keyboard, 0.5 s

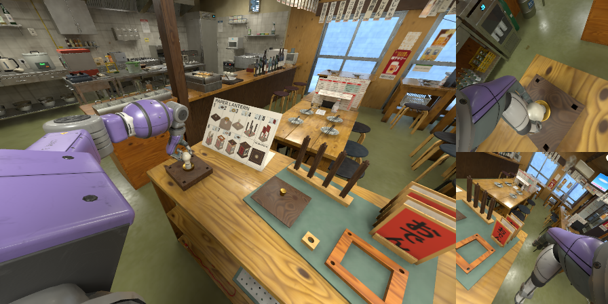R 504 201 -49, 0 100 0, 65 0 76, 96, tips 15 -12 123, 21 106 124, 4 106 125, -13 107 122. L -200 445 556, 43 88 19, 80 -47 36, 23, tips 15 -19 124, 15 -71 125, 6 -44 63, -10 -42 56. Base. Head 40 37. Camera 556, 0 60 80, 100 0 0

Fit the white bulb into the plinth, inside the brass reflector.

L> w5 e46 x15
